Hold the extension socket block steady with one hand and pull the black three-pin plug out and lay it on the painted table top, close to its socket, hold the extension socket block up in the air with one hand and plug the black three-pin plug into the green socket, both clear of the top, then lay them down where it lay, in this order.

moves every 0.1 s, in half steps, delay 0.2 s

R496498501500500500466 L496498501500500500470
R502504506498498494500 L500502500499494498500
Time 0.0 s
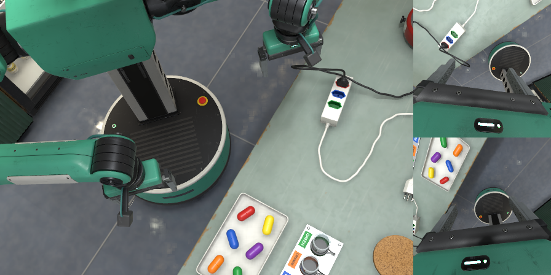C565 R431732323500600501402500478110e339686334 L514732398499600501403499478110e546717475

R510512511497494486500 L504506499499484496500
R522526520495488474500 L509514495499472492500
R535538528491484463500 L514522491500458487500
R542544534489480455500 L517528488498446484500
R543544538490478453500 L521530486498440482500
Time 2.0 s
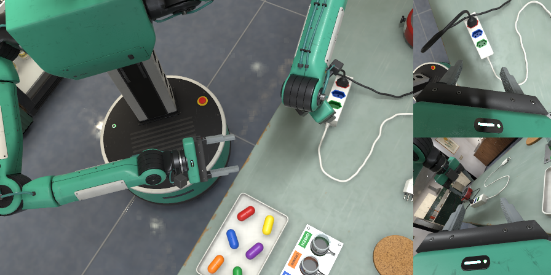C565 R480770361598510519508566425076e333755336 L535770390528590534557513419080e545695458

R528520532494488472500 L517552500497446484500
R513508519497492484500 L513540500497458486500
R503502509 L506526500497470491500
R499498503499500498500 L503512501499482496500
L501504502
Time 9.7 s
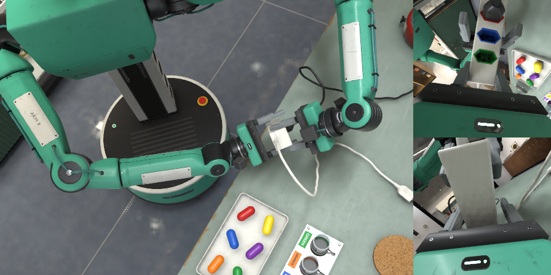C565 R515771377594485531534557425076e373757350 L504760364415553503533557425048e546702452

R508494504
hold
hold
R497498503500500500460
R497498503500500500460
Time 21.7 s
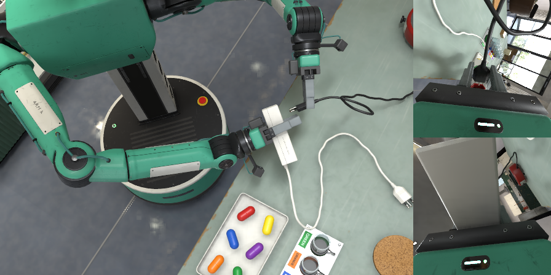C565 R519766380594485530497585552048e381743349 L526764386500552415505415448034e503780510

R499498503498500501500 L522546515548500511500
R498498501490502497500 L526552519555500512500
R498498501480502492500 L526552520555500512500
R498500501469504490500 L528550520557498512500
R497502503457506487500 L527548522557498512500
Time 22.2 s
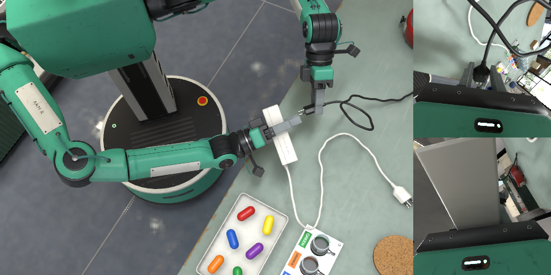C565 R520766380594485530499588548048e381743349 L533776389493581441511442419034e518766507

R496502501455508486500 L527550522555500512500
R498502501452508485500 L525552523553500511500e560410441
R499500503452508485500 L521556518543500508500
R499502503452508485500 L513558512530500506500
R498502501452506485500 L507556508514500504500
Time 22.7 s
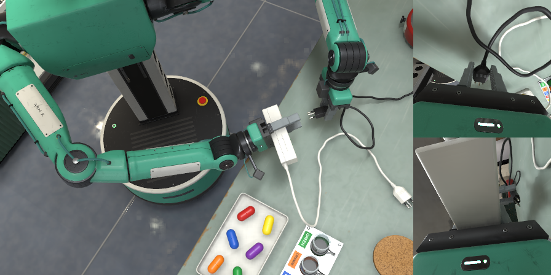C565 R520767379594485530513599509048e380747349 L540791395482598488516490402034e536744495

R498500501452506485500 L501550504504500501500
R497500503452508485500 L499536503
R498502501452508485500 L498522501
R497502499452508485500 L498510501
R498502501452508485500
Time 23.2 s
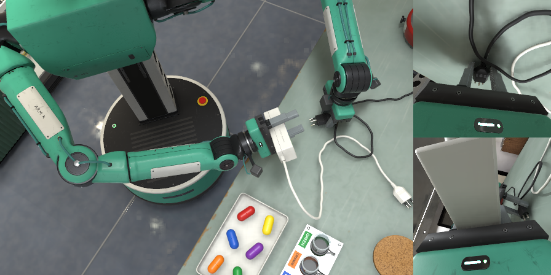C565 R520768380594485530526590465048e379751351 L542804396480598498516501401034e540736488

R498504501452508485500
R500502500455508486500
R498500501466506489500
R496498501476504493500
R498498501486502496500
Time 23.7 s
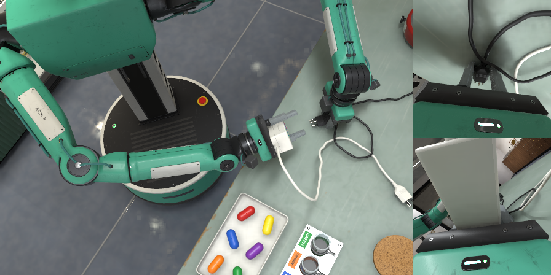C565 R520770379594485530533563430048e378755352 L542805396480598497516501401034e540736488

hold
hold
hold
R496496501
L496498501500500500522
hold
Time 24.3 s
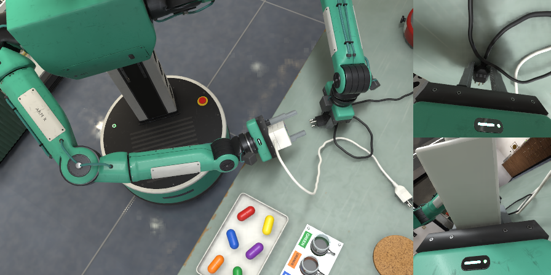C565 R520770379594485530533557425048e378756353 L542805396480598497516501401034e540736488

hold
hold
L499496503
L501484502
L503470503
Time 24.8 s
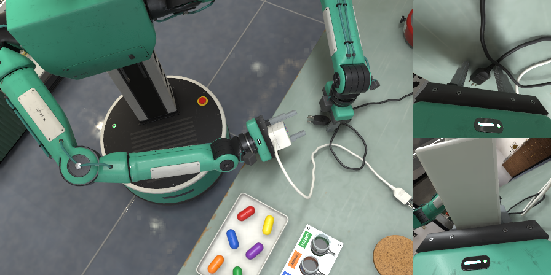C565 R520770379594485530533557425048e378756353 L542805396480598497516501401056e540736488

L505460502
L505454502
L505458502e502494499
L503466503e502492499
L501480504e502494495
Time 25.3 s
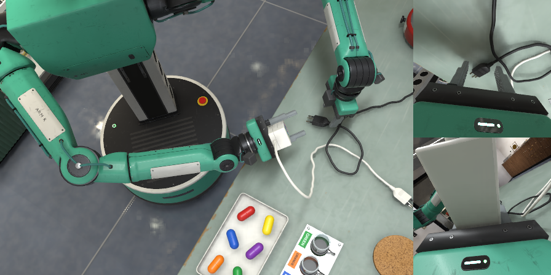C565 R520770379594485530533557425048e378756353 L543796396480598497516500401056e540737489

Le501498497
hold
L498498501
L498498501500500500503
L497500499499508504500
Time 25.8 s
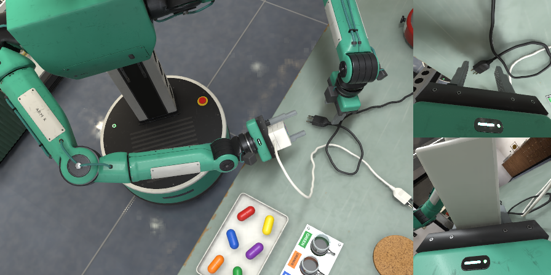C565 R520770379594485530533557425048e378756353 L544793396480598497516501401056e540737489

L495504498501518510500
L494508494502530516500
L492510490504540522500
L494512489502544525500
L495510491502544525500
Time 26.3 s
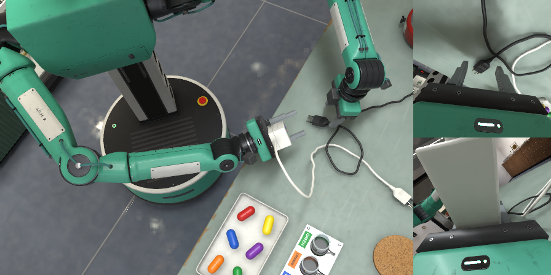C565 R520770379594485530533557425048e378756353 L543795395470596503499502400059e542733485

L494512494502542523500e517396405
L492514494503538520500
L485522501502524512500
L485524505499510504500
L488516508
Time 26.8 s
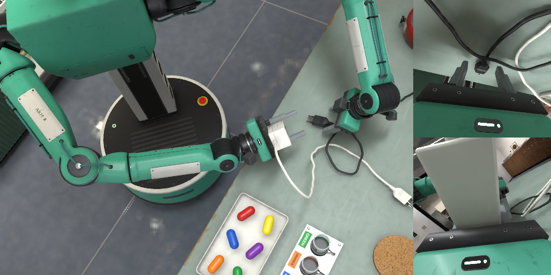C565 R520770379594485530533557425048e378756353 L542800392455587519462501408059e547709464

hold
hold
hold
L492502503
L489508506500500500460
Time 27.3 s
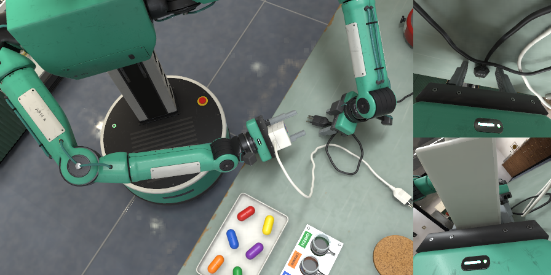C565 R520770379594485530533557425048e378756353 L540803393455587520460500408059e547708461

L491506505500500500460
L495500504500500500460
L496500501500500500490
L497500503500500500490
L497500503500498500490
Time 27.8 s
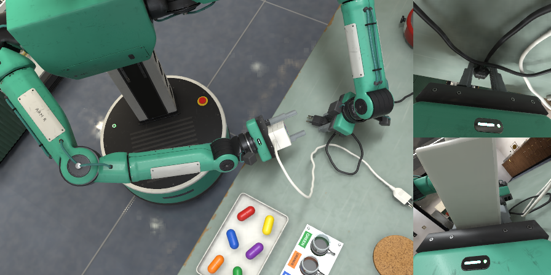C565 R520770379594485530533557425048e378756353 L539804393455587520460500408034e547708460

hold
L497500503500500500500
hold
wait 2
L497484503
L497464503503496501500
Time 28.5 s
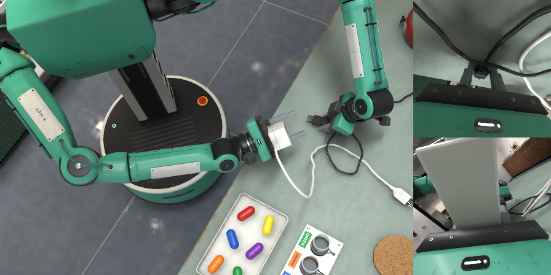C565 R520770379594485530533557425048e378756353 L539804393455587520460500408034e547708460

L497438503511486500500
L495422504521474499500
L493420498525468500500
L490426491527468499500
L490434484527468499500
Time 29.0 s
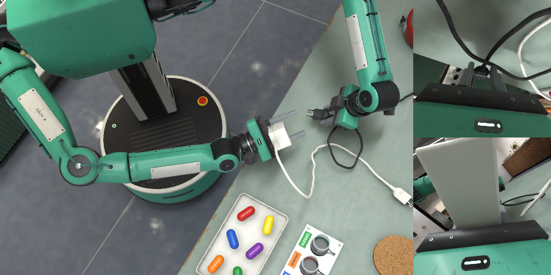C565 R520770379594485530533557425048e378756352 L539791393452585522473510404034e547709465

L490440478527466499500e498464463
L487444475527466499500
L486446473525466500500
L488448472525466500500
L488448472525466500500
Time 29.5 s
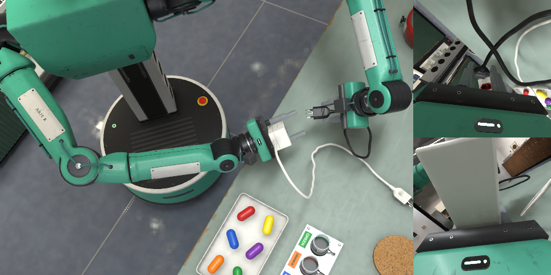C565 R520770379594485530533557425048e378756353 L537775387445579527503535406034e546700459

L483448470528466501500
L479452469525468500500
L465466472519476500500
L453482476511486500500
L454494484504492501500
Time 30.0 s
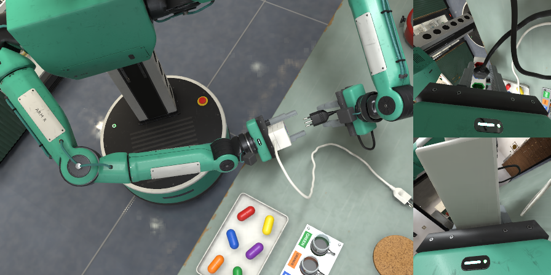C565 R520770379594485530533557425048e378756353 L533763379437573527530555422034e544691449

L464500489
L480500497500500500500
hold
hold
hold
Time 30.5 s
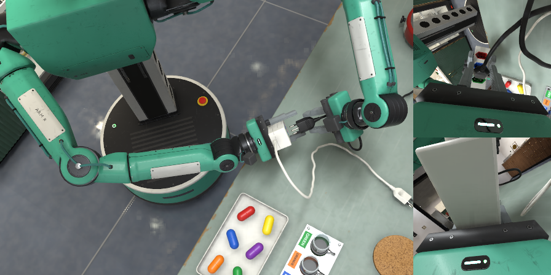C565 R520770379594485530533557425048e378756353 L525762375435571527533558426034e543688446

L491494499502504495500
L483492495506506492500
L478494493506506492500
L479496495502504495500
L480498497
L480500497
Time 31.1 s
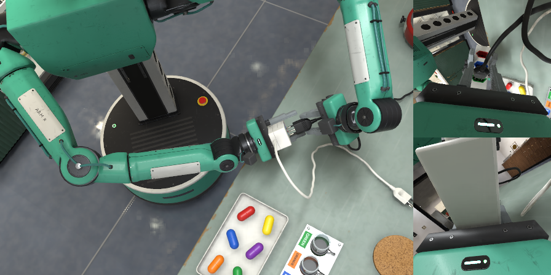C565 R520770379594485530533557425048e378756353 L522762374439573531533559426034e541685442

L480502497
L482500496
L484500497
L485500499
hold
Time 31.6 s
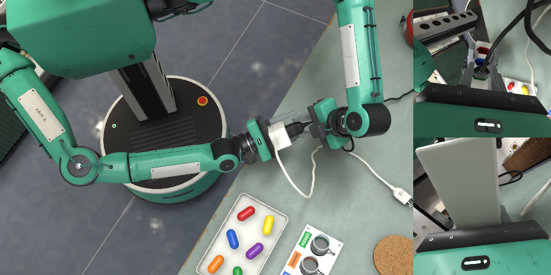C565 R520770379594485530533557425048e378756353 L518762372440573532533559426034e541684440

hold
hold
L487500500
L480502498
L474504499
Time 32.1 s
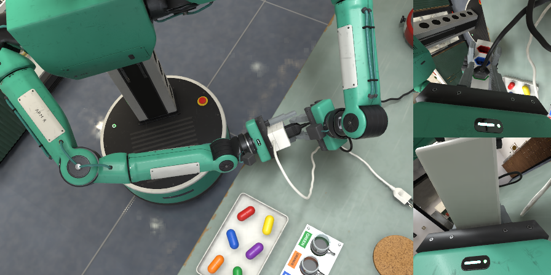C565 R520770379594484530533557425048e378757353 L516763372440573532533559426034e541684440

L472504499500500500500
L472504499
L468506499
L468506499
L468506501
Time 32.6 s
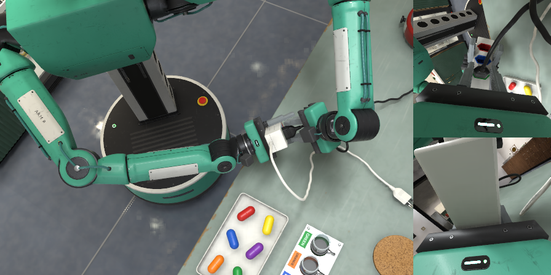C565 R519770378594483529533556424048e376759353 L513764371441574532534559426034e540683438

L473504503
hold
hold
hold
L489500504
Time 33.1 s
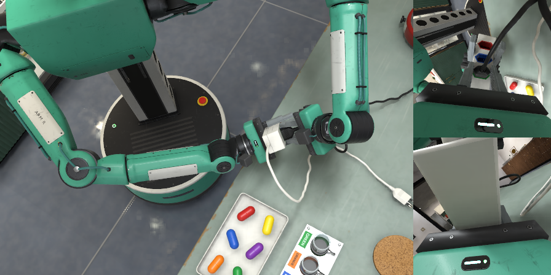C565 R518770378594483528533556424048e376760353 L510764370441574532534559427034e540683437

L498498505
L505496507
L510494509
L512492509
L513494506
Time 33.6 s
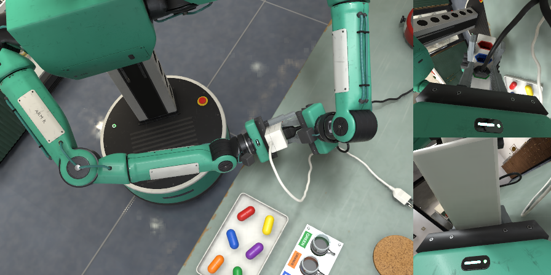C565 R520770379594484529533557425048e377758353 L512764371440573532534559427034e540683438

hold
L505496502
hold
hold
L503496503499500498510
L503496503499500498508
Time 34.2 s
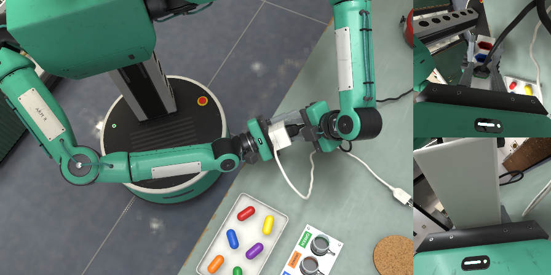C565 R521770379594486531533557425048e379755353 L513763371440573532533559427034e540683439

hold
hold
L499498503499502498500
L508498506502506493500
L518498509504510486500
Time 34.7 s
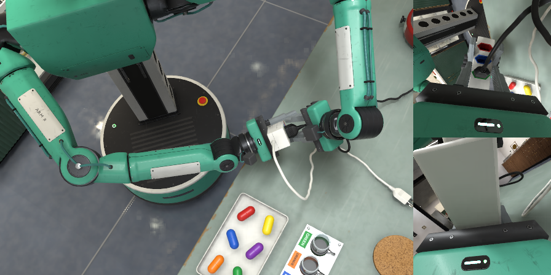C565 R520770379594485530533557425048e378756353 L514763371440573532533559426042e540683439

L521496512503512484500
L519496510501512485500
L512496509500508489500
hold
L499498503
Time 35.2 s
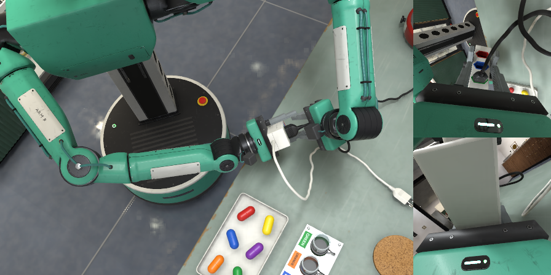C565 R520770379594485530533557425048e378756353 L519763373451579538533557425042e539680438

L498498501500500500460
L498498501500500500460
L496496501500500500460
L496496501500500500479
hold
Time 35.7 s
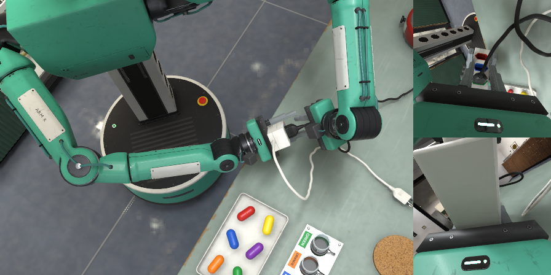C565 R520770379594485530533557425048e378756353 L520763373453579539533556424021e539680437

hold
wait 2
L490500501
L483502500
L476502498
L471504497
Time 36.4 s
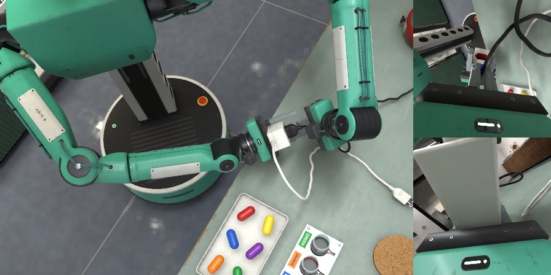C565 R520770379594485530533557425048e378757353 L519763373453579539533556424008e538680437

L468506499
L466506499
L464506500
L466506499
hold
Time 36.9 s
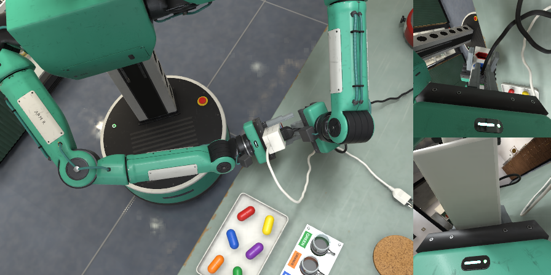C565 R518770378594482528533556424048e376760353 L516764372454580539534556424009e538679435

L473504503
hold
hold
L485502505
L494498508
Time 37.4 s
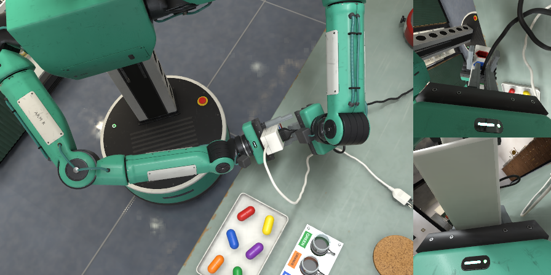C565 R518771377594481527533556424048e375761353 L515764372454580539534556424009e537679435

L503496509
L510496509
L513494508
L515492507
L510494505
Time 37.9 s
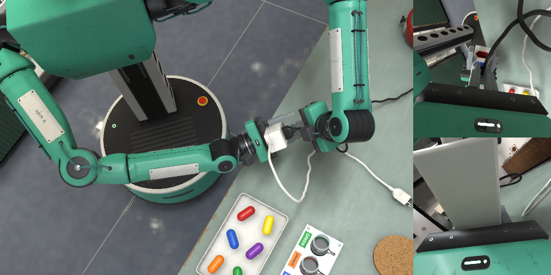C565 R520770379594484529533557425048e377758353 L517764373453579539533556424009e538679436

hold
hold
hold
hold
L501496502499500498540
